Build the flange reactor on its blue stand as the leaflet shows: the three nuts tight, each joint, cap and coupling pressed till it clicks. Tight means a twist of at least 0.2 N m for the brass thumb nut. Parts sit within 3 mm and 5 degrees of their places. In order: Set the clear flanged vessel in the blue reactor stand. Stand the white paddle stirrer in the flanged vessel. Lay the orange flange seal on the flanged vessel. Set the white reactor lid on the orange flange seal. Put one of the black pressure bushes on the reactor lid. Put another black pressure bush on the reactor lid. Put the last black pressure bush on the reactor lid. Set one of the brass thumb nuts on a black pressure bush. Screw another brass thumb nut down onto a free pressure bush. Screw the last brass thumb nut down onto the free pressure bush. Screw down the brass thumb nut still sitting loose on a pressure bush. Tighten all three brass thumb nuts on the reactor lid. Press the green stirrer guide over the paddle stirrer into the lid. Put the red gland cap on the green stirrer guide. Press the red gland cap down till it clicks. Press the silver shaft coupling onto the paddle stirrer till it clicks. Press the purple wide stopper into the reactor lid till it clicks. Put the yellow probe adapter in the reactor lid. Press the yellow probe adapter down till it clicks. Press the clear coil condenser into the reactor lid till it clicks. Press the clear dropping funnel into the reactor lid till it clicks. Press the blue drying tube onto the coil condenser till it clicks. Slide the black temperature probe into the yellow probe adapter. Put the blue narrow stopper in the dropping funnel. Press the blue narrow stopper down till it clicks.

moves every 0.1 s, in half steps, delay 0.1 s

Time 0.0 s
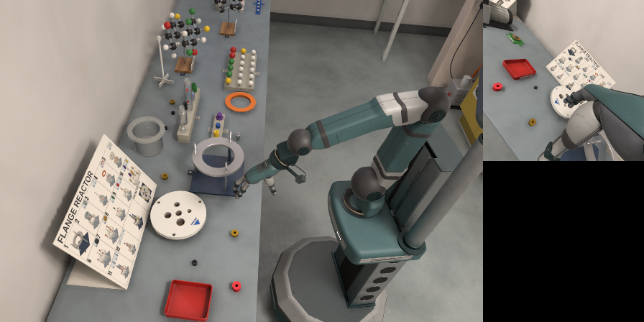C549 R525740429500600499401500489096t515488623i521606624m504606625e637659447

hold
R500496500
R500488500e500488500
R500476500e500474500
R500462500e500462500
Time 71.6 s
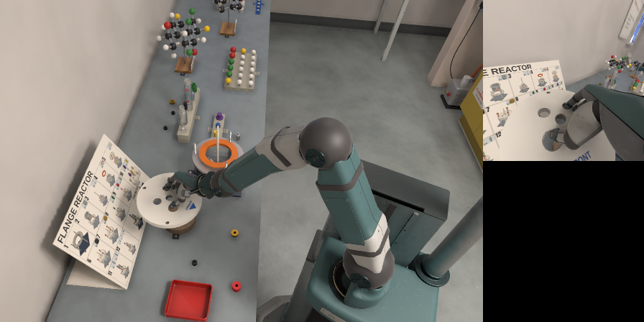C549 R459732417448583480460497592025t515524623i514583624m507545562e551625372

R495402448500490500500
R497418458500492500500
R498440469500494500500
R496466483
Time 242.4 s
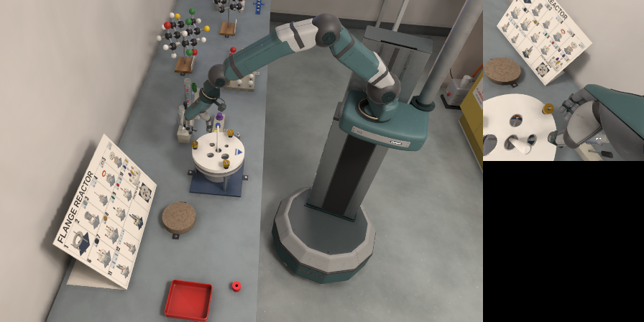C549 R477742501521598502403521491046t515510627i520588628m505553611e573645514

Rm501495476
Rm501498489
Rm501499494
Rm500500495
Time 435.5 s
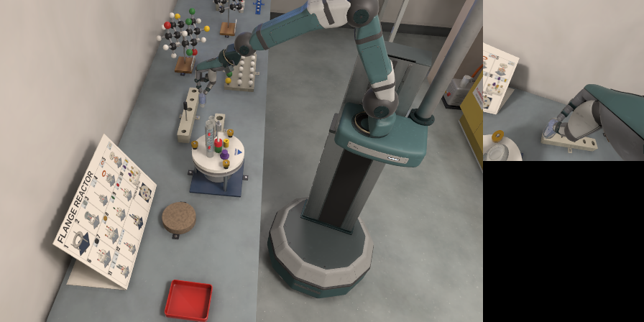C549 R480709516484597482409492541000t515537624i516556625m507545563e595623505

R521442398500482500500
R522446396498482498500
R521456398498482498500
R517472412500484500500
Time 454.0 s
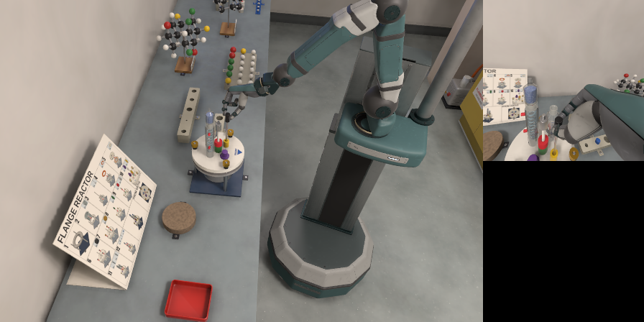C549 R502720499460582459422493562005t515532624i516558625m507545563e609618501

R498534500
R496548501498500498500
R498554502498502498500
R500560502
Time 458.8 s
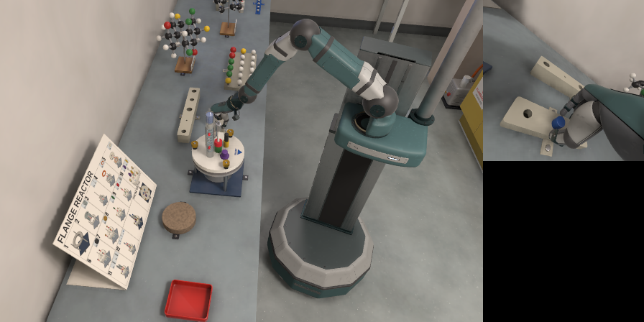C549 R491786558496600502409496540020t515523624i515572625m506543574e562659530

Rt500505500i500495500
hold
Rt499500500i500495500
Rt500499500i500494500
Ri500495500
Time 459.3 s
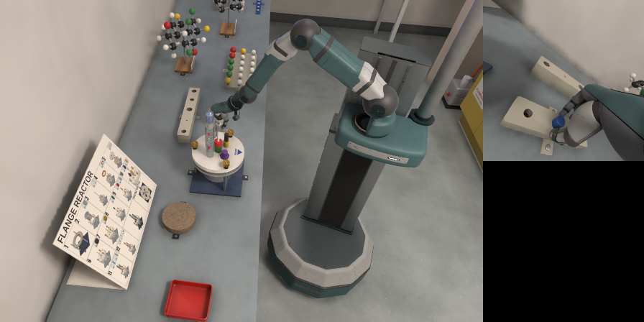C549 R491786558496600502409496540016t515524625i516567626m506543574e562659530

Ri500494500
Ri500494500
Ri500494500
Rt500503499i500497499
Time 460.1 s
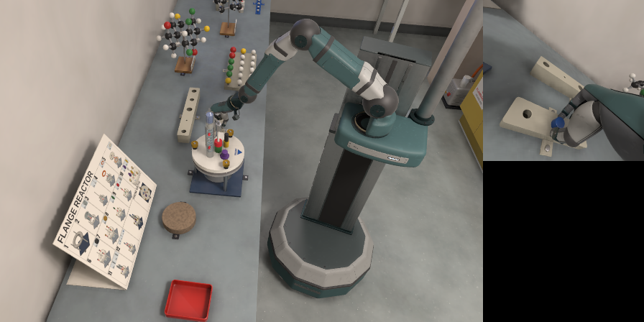C549 R491786558496600502409495540009t515528624i516559625m506543572e562659530

Rt501509498i502489497m500500497
R500488498m500500497
R500468498m500500497
R499444492
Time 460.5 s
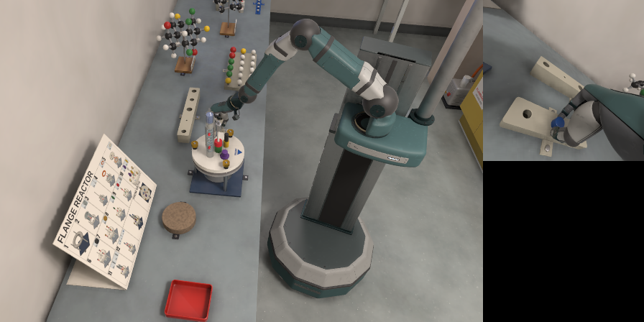C549 R491785558496600502409496540008t515528624i516558625m506544569e563657530

R499426480500496500500m500500497
R495416463500494500500
R494414445500490498500
R494414434500488498500m500500497
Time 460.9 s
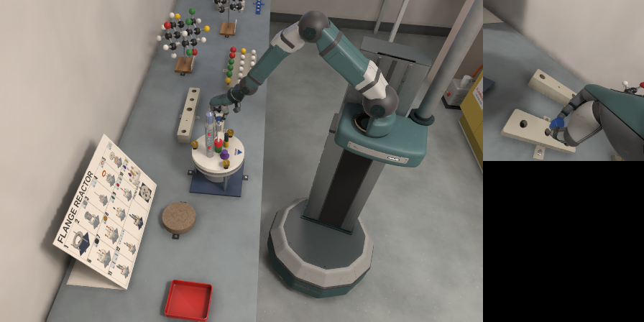C549 R491770552496600502407495538008t515528624i517558625m506544566e569645524

R494414430500488500500
R494414428500488500500
R492414428500486500500m500501499
R492414428500486498500
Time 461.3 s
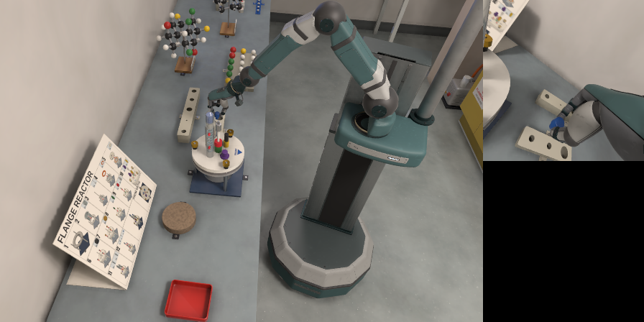C549 R490752538496600502404495529009t515528624i517558625m506544563e578634515

R492414428498486498500
R494412428498488500500
R494412428500488500500
R492414428500486500500
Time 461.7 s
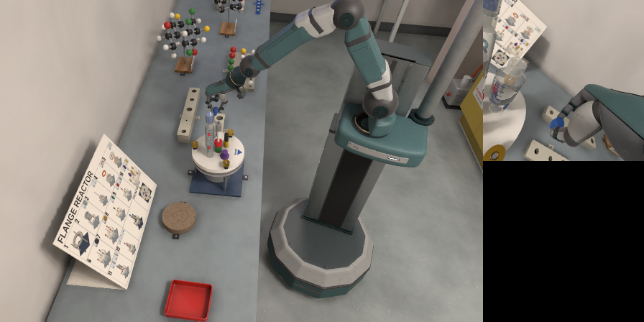C549 R489734524496600501402496520009t515528624i517558625m506545563e588626508

R493416426500486500500
R492424428500486500500
R494438430500486500500
R496460435498488498500
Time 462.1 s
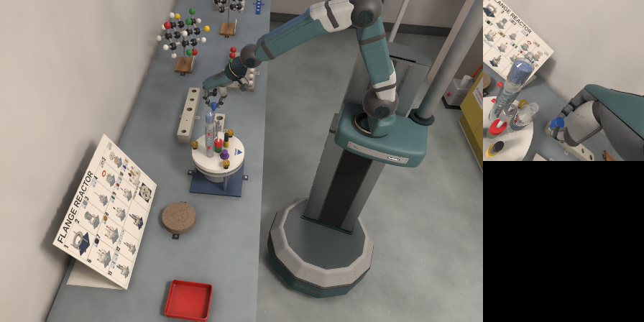C549 R487717510495600501401495509009t515528624i517558625m506545563e596622503

R495482441498490500500
R494496457500492500500
R497502477
hold
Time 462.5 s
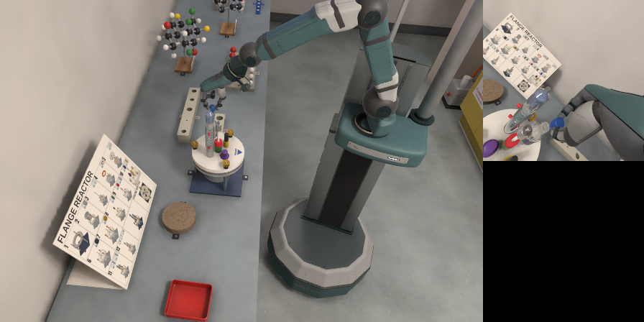C549 R487713500496600500400496503009t515528624i517558625m506545563e596622501

hold
R500500498
hold
R500502498500500500500
R500510500t503510498i501490497
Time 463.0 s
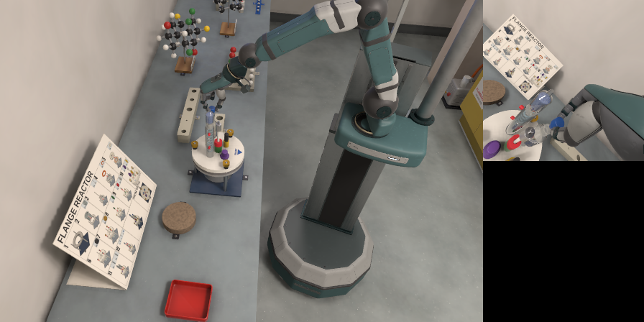C549 R487714499496600500400496502009t515528624i517558625m506545563e596622501

R500518500500498500500
R500522500
R500520500
R500518500500500500500t500509498
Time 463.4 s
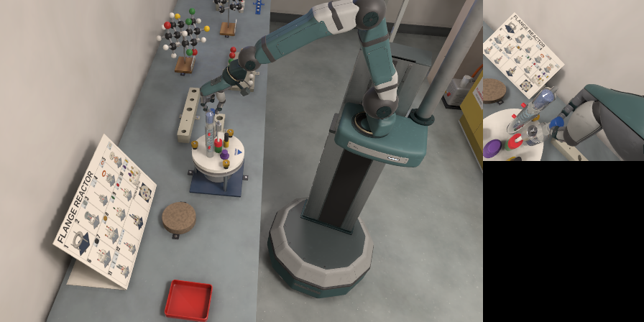C549 R487717499496600501400496502009t517528624i516558626m506545563e594623501

R500516500
R500510500
R500504500
hold
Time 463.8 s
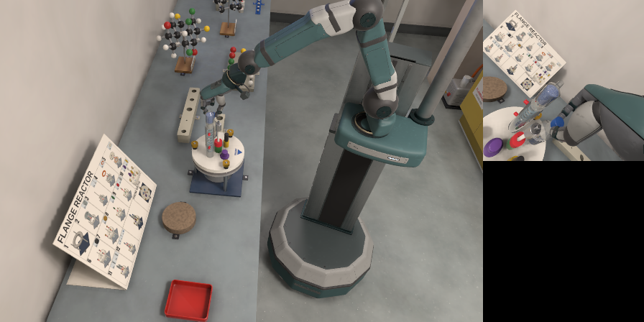C549 R487720499496600501400496502009t517528624i516558626m506545563e593623501

hold
Rt500505499i501495498
Rt500499500i500499500
Rt500498500i500502500
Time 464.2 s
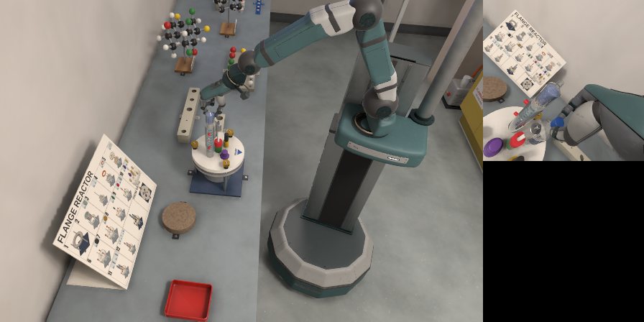C549 R487720499496600501400496502010t516527624i516559626m506545563e593623501

Rt500496500i499504500
Rt500495500i499510500m500500502
Rt499496500i499509500m500497504
Rt499501500i500506500m500499507
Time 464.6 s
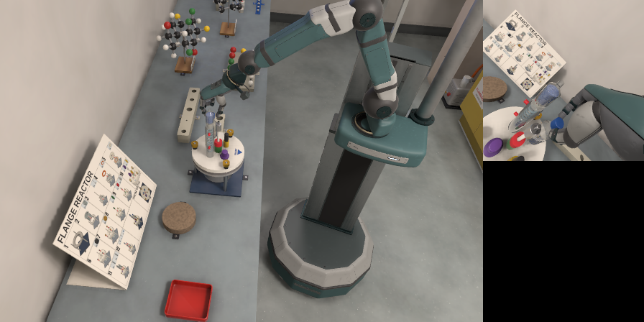C549 R487720499496600501400496502019t516522624i515567626m506544565e593623501

Rt499503500i500501500m500500504
Rm500500503
Rm500500502
R500496500m500500502
R500486500m500500502
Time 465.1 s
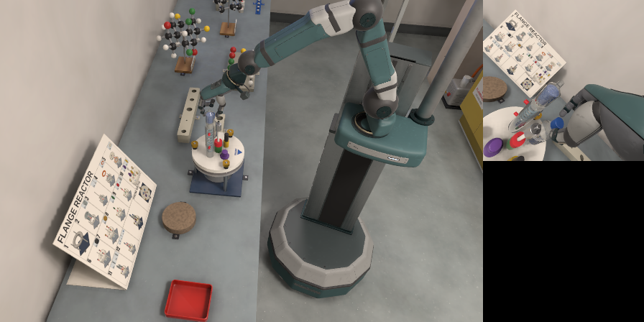C549 R487720499496600501400496502016t515525624i515569626m506543570e593623501

R500478500m500500502
R500476500m500500502
R498482500m500500502
R500490500m500500502
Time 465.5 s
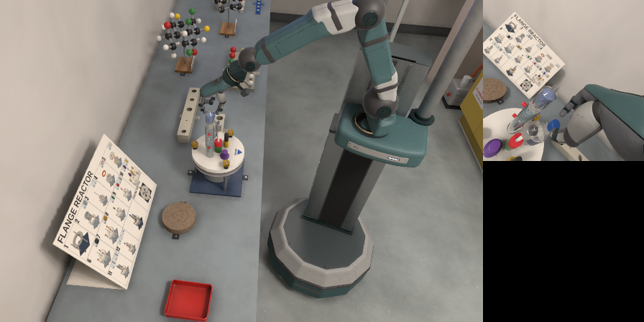C549 R486716499496600501400496502016t515525624i515569626m506543572e595622501

Rm500501502
R500500500
hold
Rt500505500i500493500
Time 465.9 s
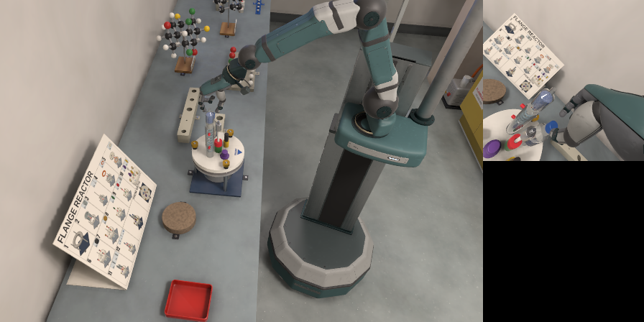C549 R486715499496600501400496502016t515525624i515569626m507544574e595622501

hold
Rt500505500i500493499
Rt500504500i501493499
Rt500504500i501494500
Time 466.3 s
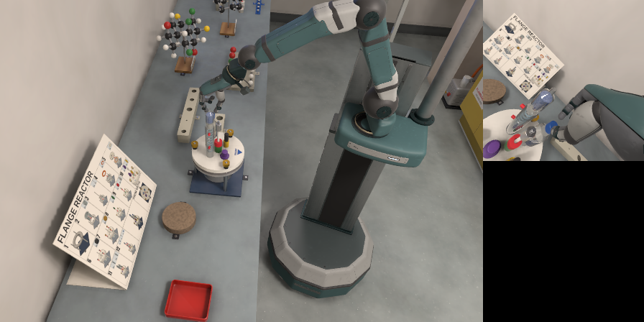C549 R486715499496600501400496502007t515530624i516560625m507544574e595622501

Rt500504500
Rt499505500i500495500
Rt499505500i500494500
Rt500505500
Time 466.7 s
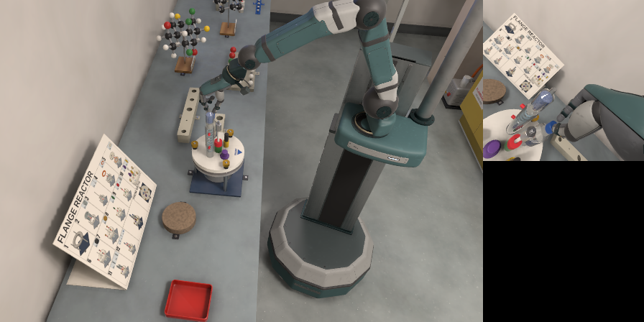C549 R486715499496600501400496502000t515536624i516554626m507544574e595622501

Rt500505500
Rt500505500
Rt500503500i500498500
Rt500506498i501493498m500500499
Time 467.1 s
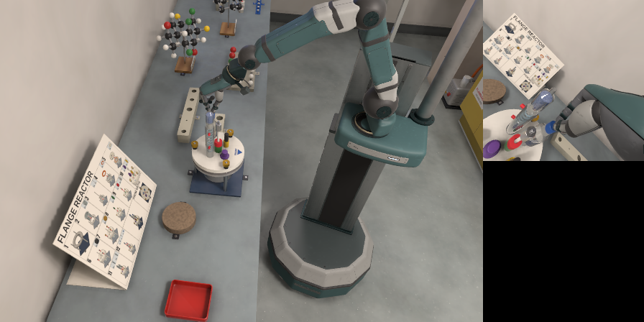C549 R486715499496600501400496502000t515540625i516553626m507544574e595622501

Rt501513495i502485495m500500497
Ri502486495
Rt501505498i501495498m500500497
Rt501503499i501497499m500500497
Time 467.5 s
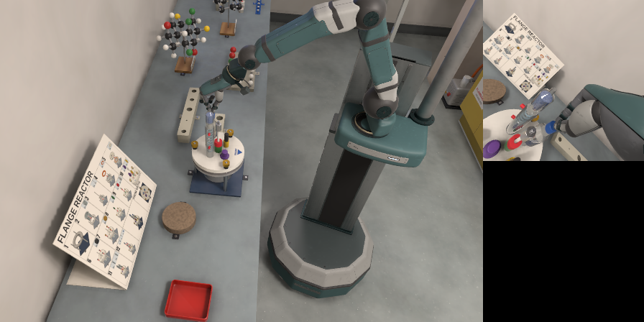C549 R486715499496600501400496502000t514540625i517549625m507544571e595622501

Rt501502499i500501500m500500497
Rm500499500
Rm500500502
Rt500504499i500501500m500500503
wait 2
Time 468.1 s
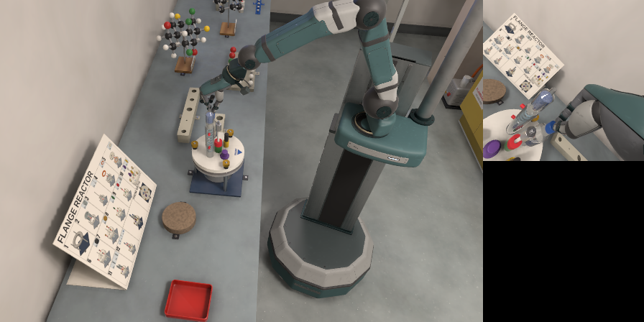C549 R486715499496600501400496502000t514538625i517549625m507544572e595622501

hold
hold
hold
hold
Ri500502500
Rt500503499
hold
hold
hold
Rt500504499
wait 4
Ri500502500
hold
R504502499t500503498
R506506499
R506512499
R502514498t500505499i500500499m500500499
